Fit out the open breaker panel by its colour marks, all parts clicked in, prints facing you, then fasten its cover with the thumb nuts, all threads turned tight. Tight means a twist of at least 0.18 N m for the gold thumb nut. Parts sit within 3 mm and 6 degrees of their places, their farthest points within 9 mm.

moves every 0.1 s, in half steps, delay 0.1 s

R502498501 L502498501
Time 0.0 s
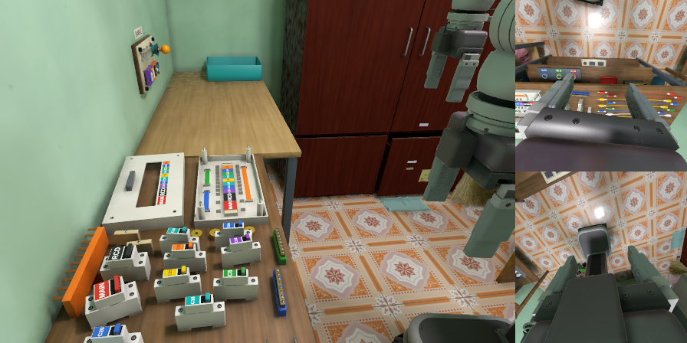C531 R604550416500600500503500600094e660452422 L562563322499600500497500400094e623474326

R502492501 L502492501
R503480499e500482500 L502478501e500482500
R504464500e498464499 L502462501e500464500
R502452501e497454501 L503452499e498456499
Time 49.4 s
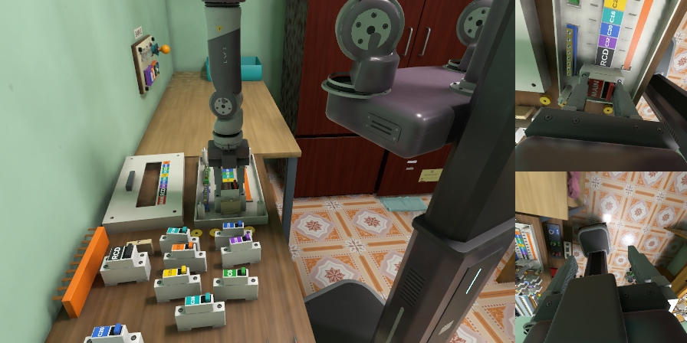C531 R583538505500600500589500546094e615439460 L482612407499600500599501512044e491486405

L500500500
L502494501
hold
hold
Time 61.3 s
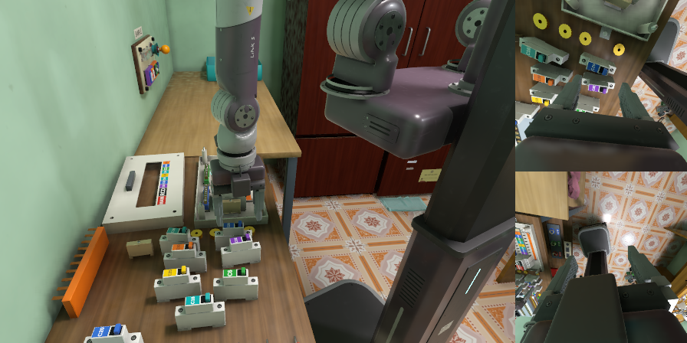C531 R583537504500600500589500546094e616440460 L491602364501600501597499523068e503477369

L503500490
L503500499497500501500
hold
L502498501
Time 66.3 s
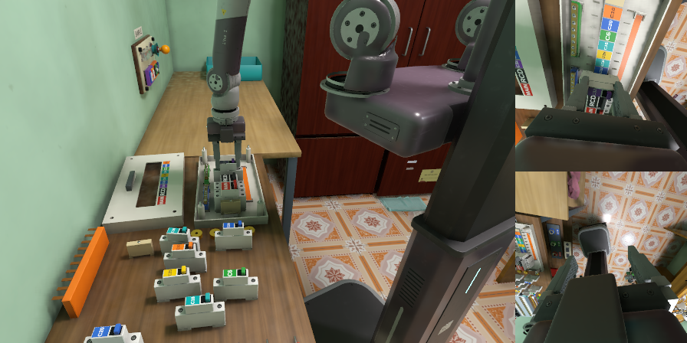C531 R583538505500600500589500546094e615439460 L479605429500600500599500513044e499482419

hold
L501498498
L502498497
hold
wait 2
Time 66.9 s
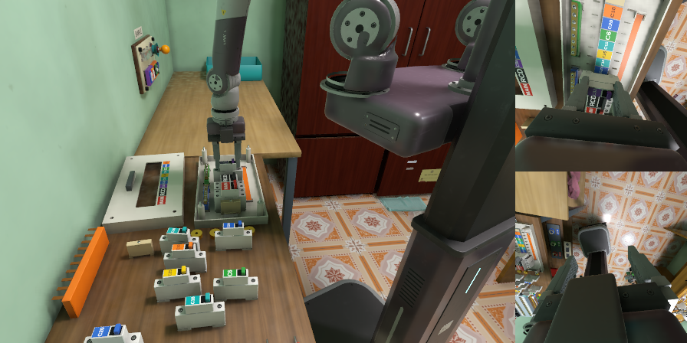C531 R583538505500600500589500546094e615439460 L479605428500600500599500513044e499482418

L503506490
L504514481500502500500
L505520484
L503524490
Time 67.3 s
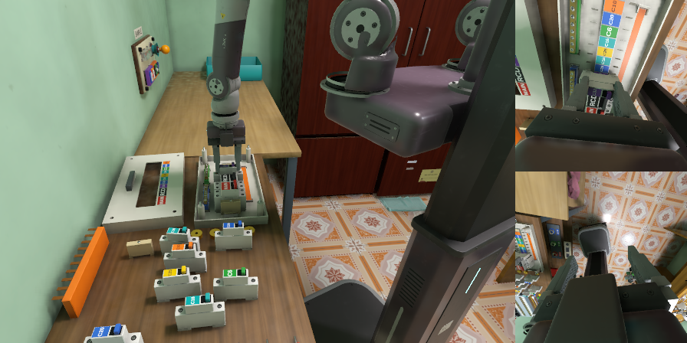C531 R583538505500600500589500546094e615439460 L480608426501600500599499512044e497484417

L502522497
L503518499
L503516499
L503522499
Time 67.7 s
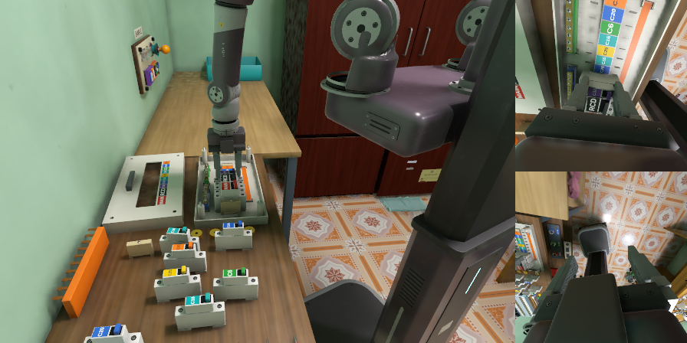C531 R583538505500600500589500546094e615439460 L480611426500600499599500512044e496487418

L503524499
hold
L500516500
L500508500
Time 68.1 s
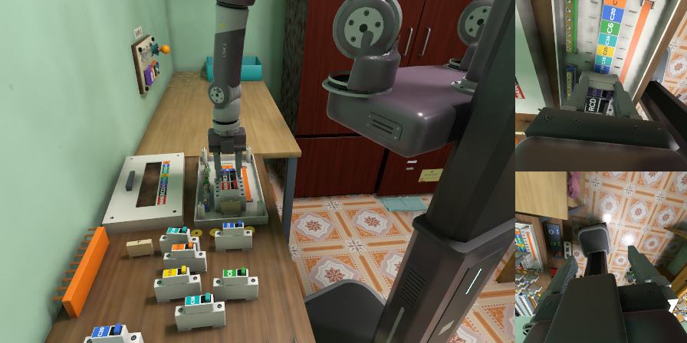C531 R584538505500600500589500546094e615439460 L480612425500600500599500512044e496488418

L500502500
L500496500
L500494500
hold
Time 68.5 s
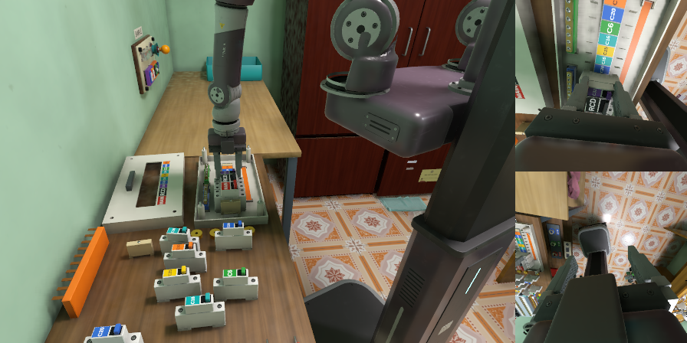C531 R583538505500600500589500546094e615439460 L480612425500600500599500512044e496487418

hold
L500494500500500500514
hold
hold
hold
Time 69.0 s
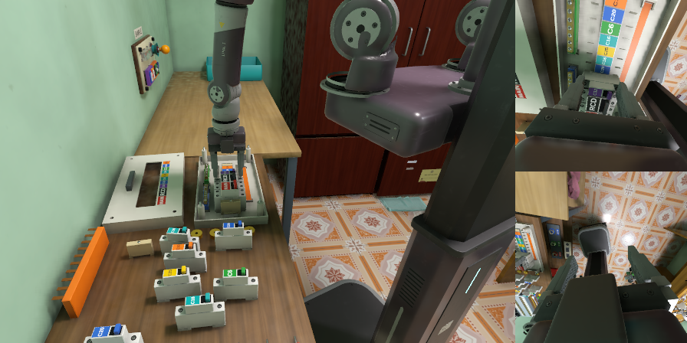C531 R583538505500600500589500546094e615439460 L479611426500600500599500512058e496487418

L504488498
L503470495
L504452481
L507440460
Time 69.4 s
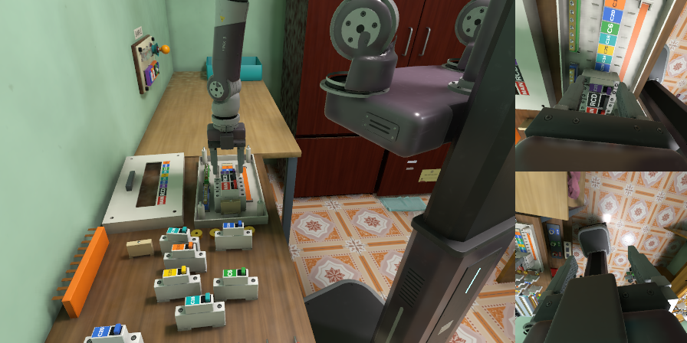C531 R583538505500600500589500546094e615439460 L480605424500600500599500512058e498482416

L511446437501502498510
L514464416
L515486402498502499500
L515502398498504499500
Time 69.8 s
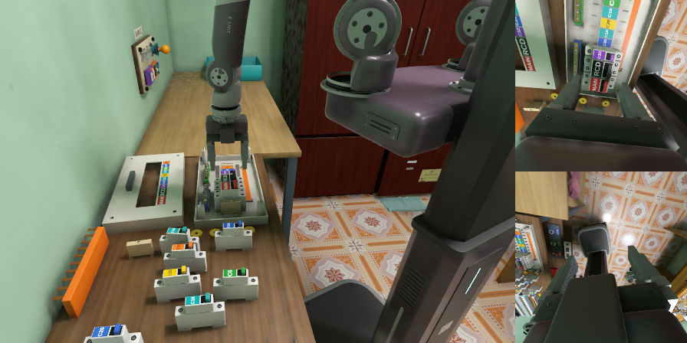C531 R583538505500600500589500546094e615439460 L482598408500600501599500511068e501474403

Re498500499 L515512398e500508428
L515514398500502500500
L517514399
L517514403497502501500
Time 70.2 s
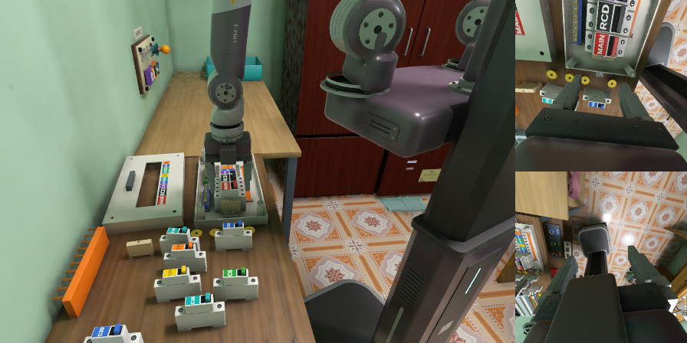C531 R583538505500600499589500546094e615439460 L485600386500600501600500509068e501476388

L513512417497504501500
L510508439
L506504462
hold
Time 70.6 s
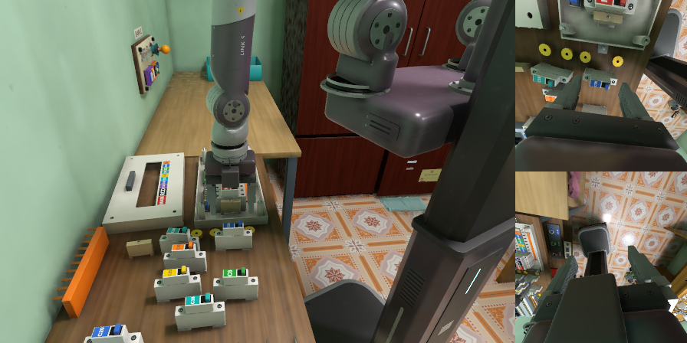C531 R583538505500600500589500546094e615439460 L486602372500600500600500507068e501478378

hold
hold
L503498499
L503510499
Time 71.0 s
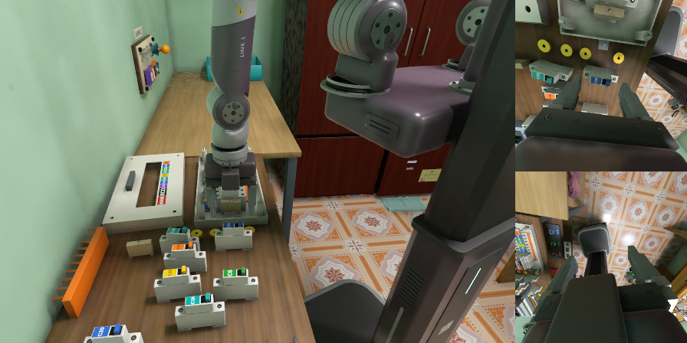C531 R583538505500600500589500546094e615439460 L487602372500600500600500507068e501478378

L503532499
Re499500502 L503544499e487544495
Re499500502 L503546499e495546497
L503534502e498534499
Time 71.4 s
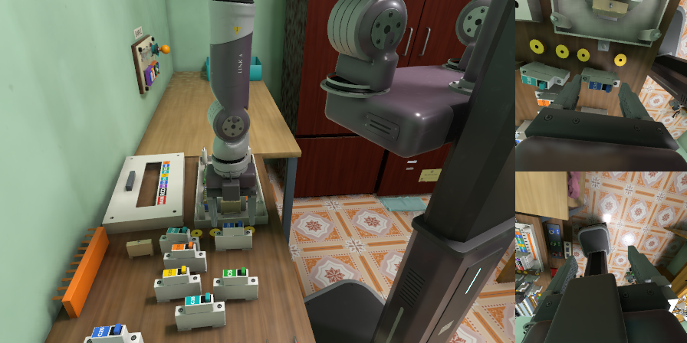C531 R583538505500600500589500546094e615439460 L487612372501600500600499507068e499486377

L503514502e502516501
hold
hold
L501498498500500500460
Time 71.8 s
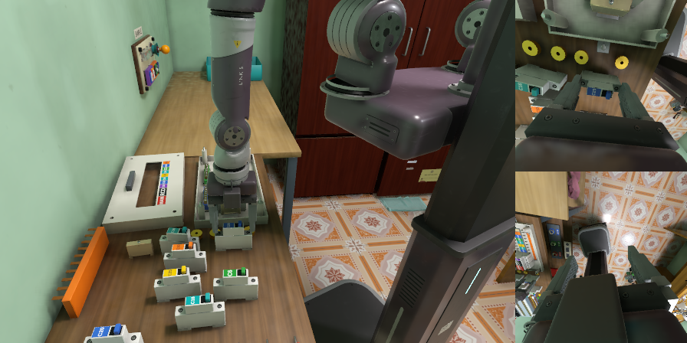C531 R583538505500600500589500546094e616440460 L487613372500600500600500507068e499487377

L500500500500500500460
L500500500500500500460
L502498501500500500490
L502498501500500500490
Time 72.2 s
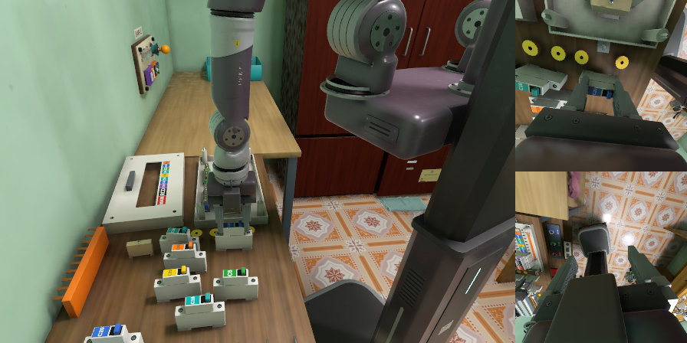C531 R583538505500600500589500546094e616440460 L487613372500600500600500507044e499488377

L503498499500500500490
hold
hold
hold
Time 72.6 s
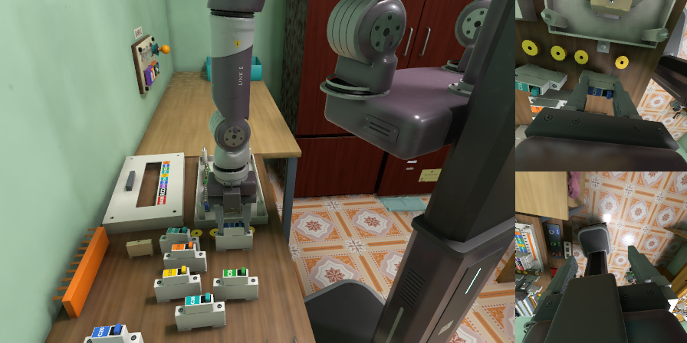C531 R583538505500600500589500546094e616440460 L487613372500600500600500507044e499488377

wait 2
L501480503
L500458507
L497436521
L498426540
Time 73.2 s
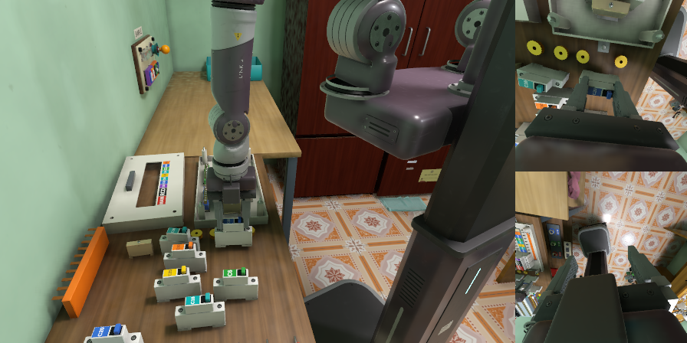C531 R583538505500600500589500546094e616440460 L487607373500600500600500507044e502481379

L494428563500498500500
L492440578
L490456589501498498500
L489466595503496499500
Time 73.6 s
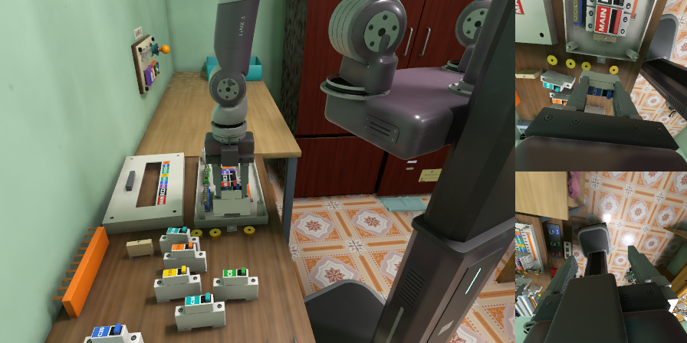C531 R583538505500600500589500546094e616440460 L485593387500600499600500508044e507470392

L487470599
L489472600503498499500
L489474600
L490476598502496501500
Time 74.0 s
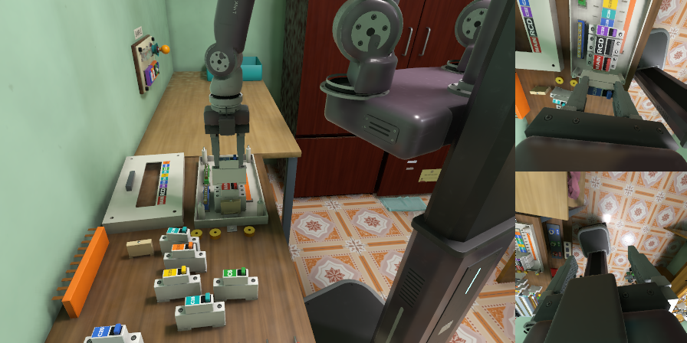C531 R583538505500600500589500546094e616440460 L482587408500600499599500510044e509466404

L488482597
L488492592
L492520574501498498500
L494548550
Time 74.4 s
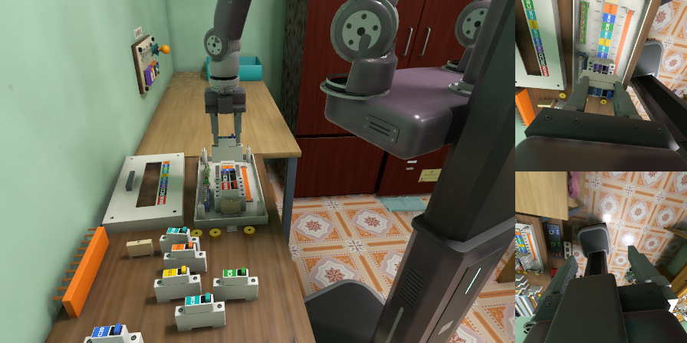C531 R583538505500600500589500546094e616440460 L479585428500600499599500512044e508468415

L498572527
L501582510
L503568499
L504546498
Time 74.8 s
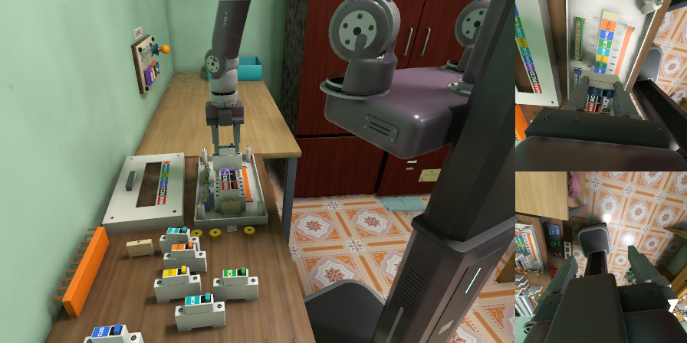C531 R583538505500600500589500546094e616440460 L479600433501600499599499512044e501480420

L504524498
hold
hold
hold
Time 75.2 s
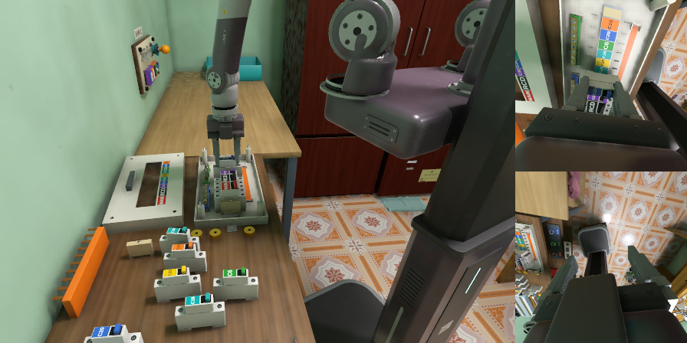C531 R583538505500600500589500546094e616440460 L479605433501600500599499512044e500483421

L504506489
L505514480
L503520483
L503524490
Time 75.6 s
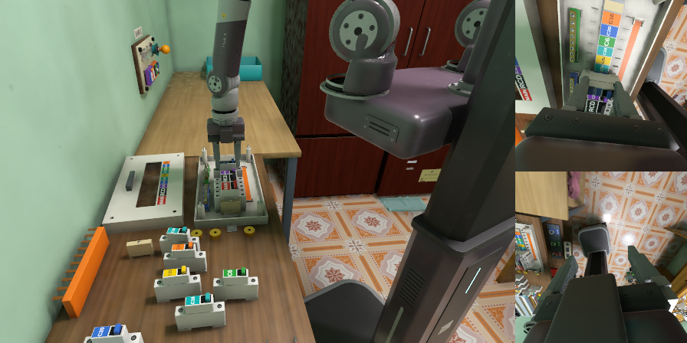C531 R583538505500600500589500546094e616440460 L479608430501600500599499512044e499485420

L504522498
Re500498500 L503520499e500520500
L503516499
L501522498
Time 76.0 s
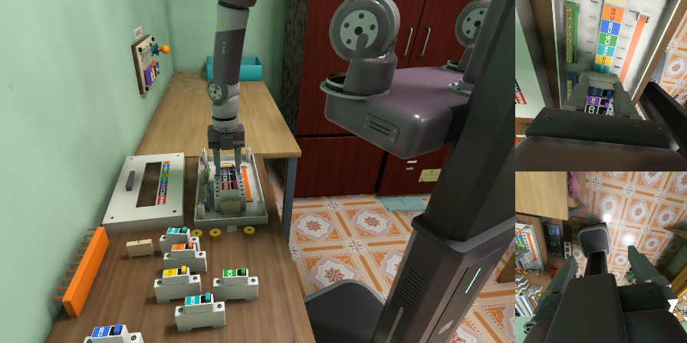C531 R583538505500600500589500546094e615439460 L479611430501600499599500512044e498488420

L501524498502500501500
L500520500
L500514500
L500508500
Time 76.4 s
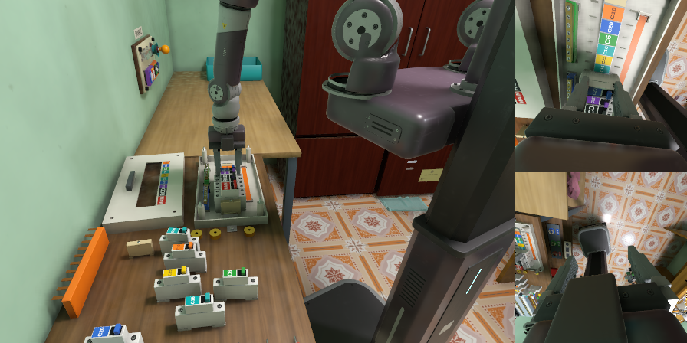C531 R584538504500600500589500546094e615440460 L479611430500600500599500512044e498489420

L500500500
L500494500
hold
hold
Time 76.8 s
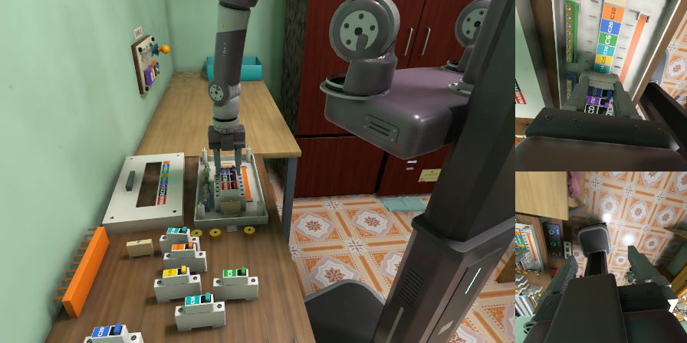C531 R583538505500600500589500546094e616440460 L479611430500600500599500512044e498488420

hold
hold
L500494500500500500514
hold
L502494501
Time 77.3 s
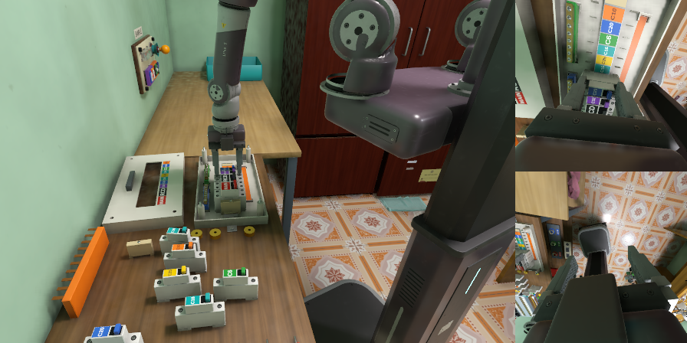C531 R583538505500600500589500546094e616440460 L479611430500600500599500512058e498488420

hold
L503486499
L502466497
L499446490
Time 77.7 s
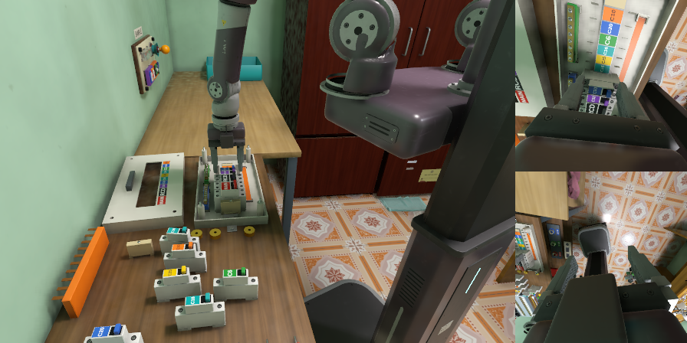C531 R583538505500600500589500546094e616440460 L479608430500600500599500512058e500485419

L493432475500502500500
L485440450500504500510
L477466424501506498500
L469490406501508498500
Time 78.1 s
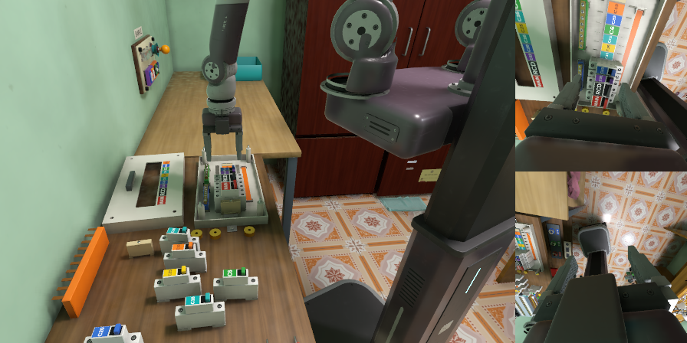C531 R583538505500600499589500546094e616440460 L476597420500600501600500510068e502476411

L468504396498508499500
L469510394497508501500
L469512394497508501500
L467512393499510502500
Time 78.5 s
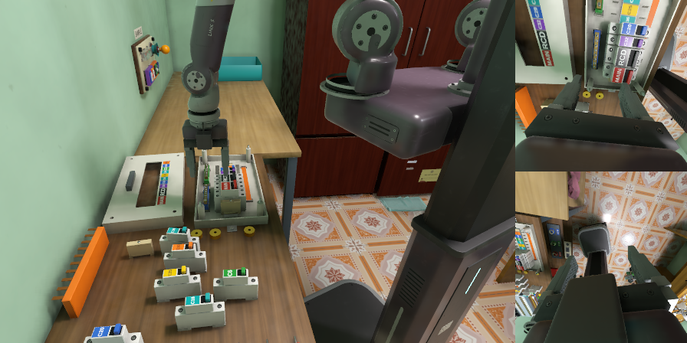C531 R583538505500600500589500546094e616440460 L469598399501600501600499504068e497478397

L467512393500510500500
L468512396498508499500
L470512400497508501500
L474510413497508501500
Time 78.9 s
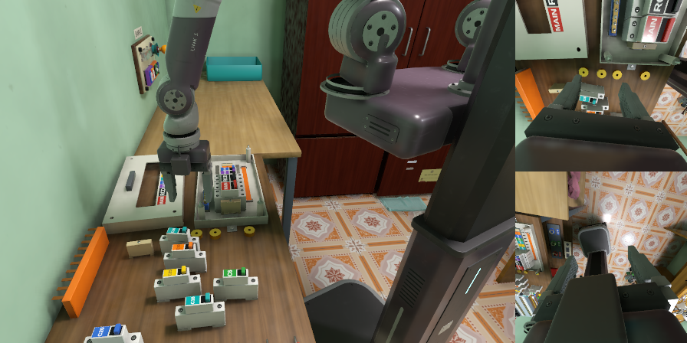C531 R583538505500600500589500546094e616440460 L461601377501600501600499497068e493482383

L481508433
L489504459499502502500
L497500482499502502500
hold
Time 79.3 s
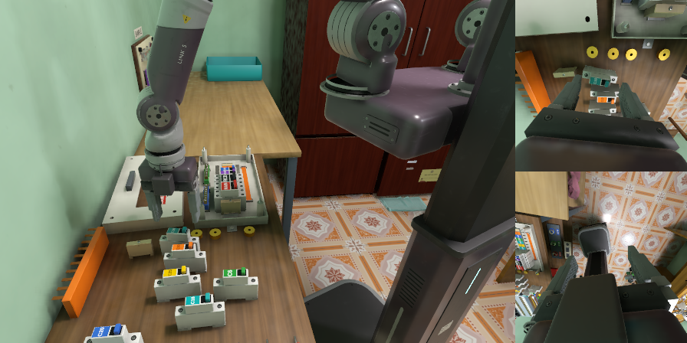C531 R583538505500600500589500546094e616440460 L458602367501600501600499495068e492485377

hold
hold
hold
L500520500
L502542501
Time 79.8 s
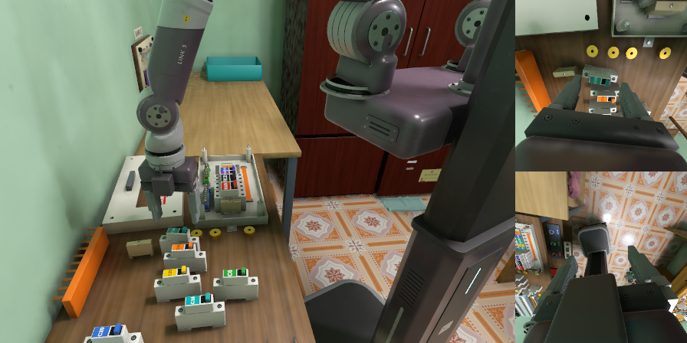C531 R583538505500600500589500546094e616440460 L458603367501600500600499494068e491486377

L502548501
L502542501
L502524501
L503506499
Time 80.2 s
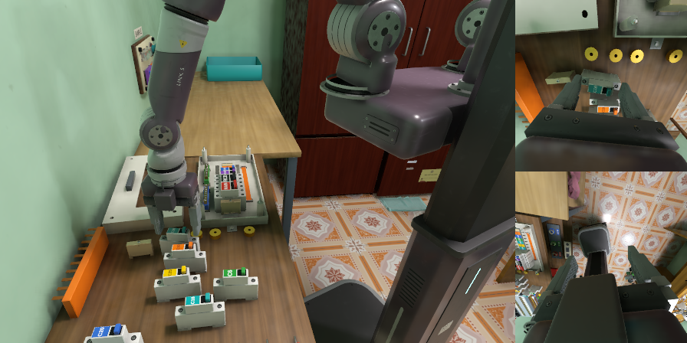C531 R583538505500600500589500546094e616440460 L458613367501600500600499494068e488494376

L503498499
L503498499499500502460
L502498501500500500460
L502498501500500500460
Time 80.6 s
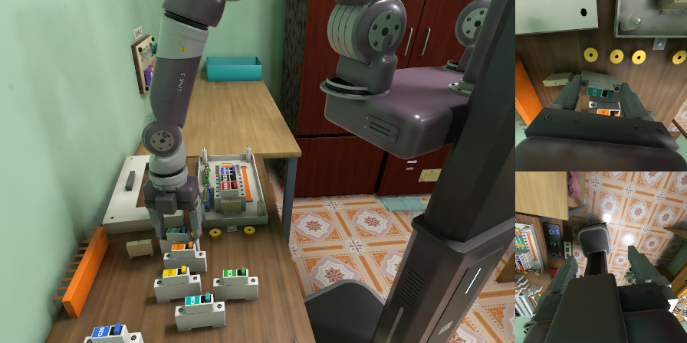C531 R583538505500600500589500546094e616440460 L458613367500600500600500494046e488494376

L502498501500500500490
L503498499500500500490
L503498499500500500490
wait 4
L503478502
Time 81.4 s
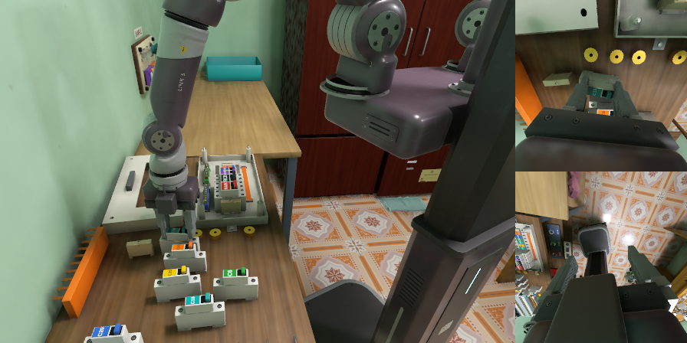C531 R583538505500600500589500546094e616440460 L458613367500600500600500494044e488494376

L503458506
L506436522500498500500
L514426540500496500500
L520428562500496500500
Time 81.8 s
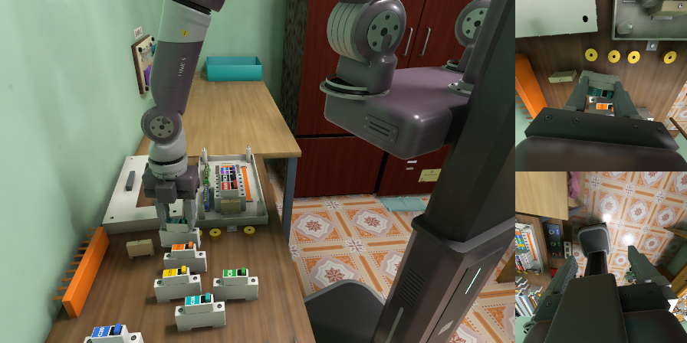C531 R583538505500600500589500546094e616440460 L459603370500600500600500495044e492483380

L524442578501494498500
L528458588501494498500
L529468593501494498500
L530474596500492500500
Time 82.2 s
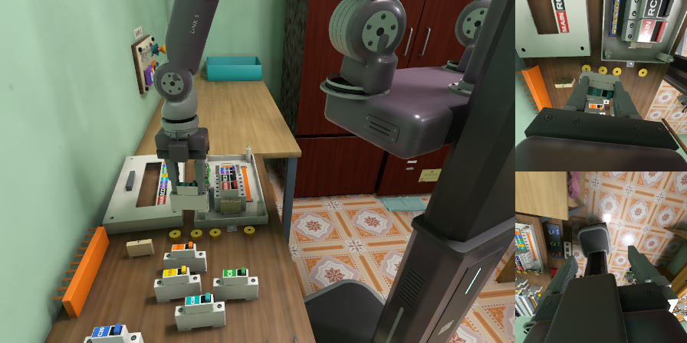C531 R583538505500600500589500546094e615440460 L464592387500600499600500499044e498473392

Re500498500 L529476598502492501500e530482556
L529478598503492499500
L529478598503492499500
L530478596501494498500
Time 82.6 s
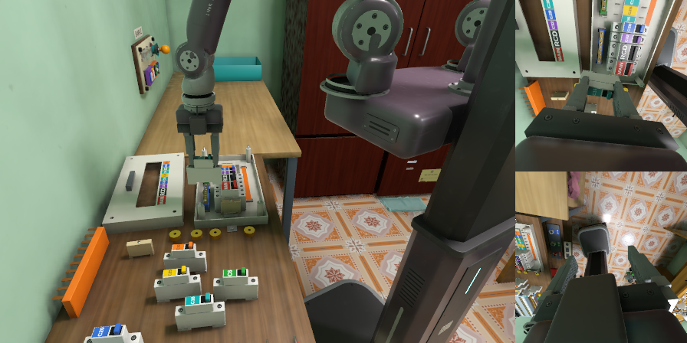C531 R583538505500600500589500546094e615439460 L470587411500600499600500506044e504469404

L530478596501494498500
L528484595502494501500
L526496591502492501500
L523522573
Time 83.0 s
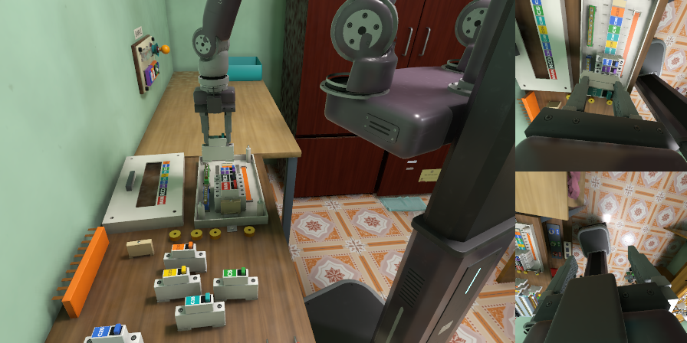C531 R583538505500600500589500546094e615439460 L476584431500600499599500511044e508468415

L517550551503496499500
L510574527
L505582507
L503568499
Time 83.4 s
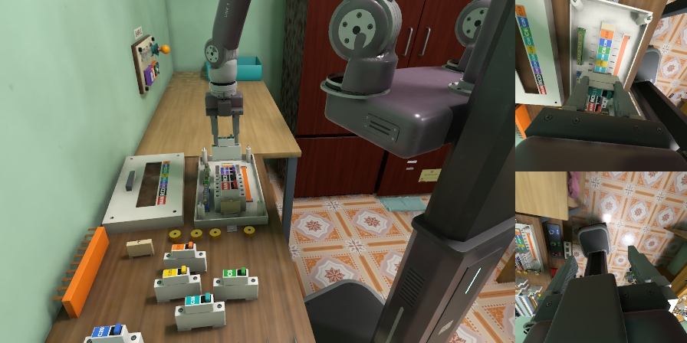C531 R583538505500600500589500546094e615439460 L478596438501600500599499512044e503478422

L504548498
L503522499
L503506499
hold
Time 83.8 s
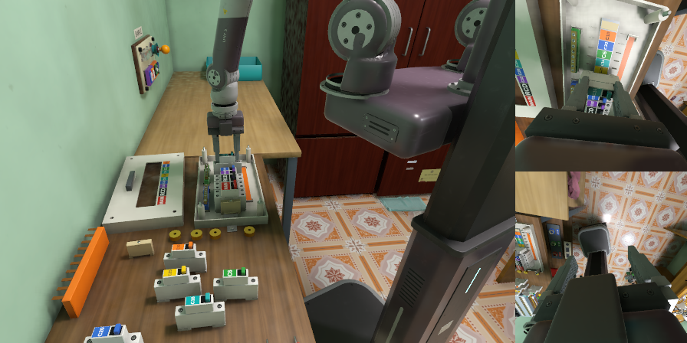C531 R583538505500600500589500546094e616439460 L478605438500600500599500513044e501484423

hold
L503506488
L503514479
L504520481
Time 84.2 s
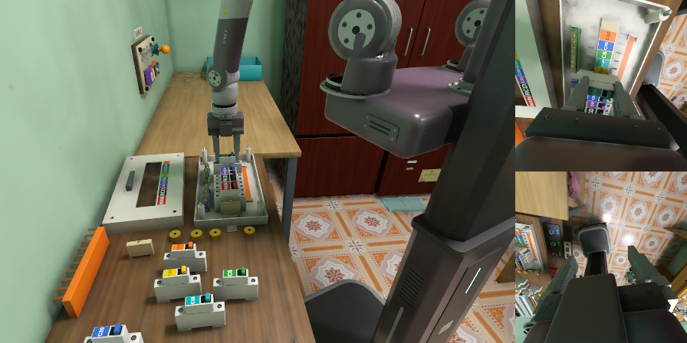C531 R583538505500600500589500546094e615439460 L478607436500600500599500512044e500485423

L503522490
L504524498
L503520499
L501518498
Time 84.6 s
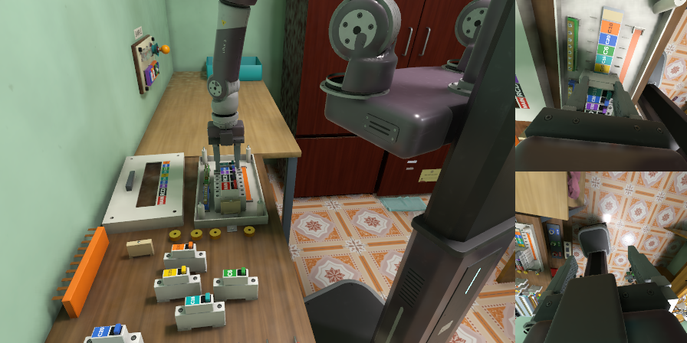C531 R583538505500600500589500546094e615439460 L478611435501600500599499513044e498489423

L500520500
L500522500
L500520500
L500514500
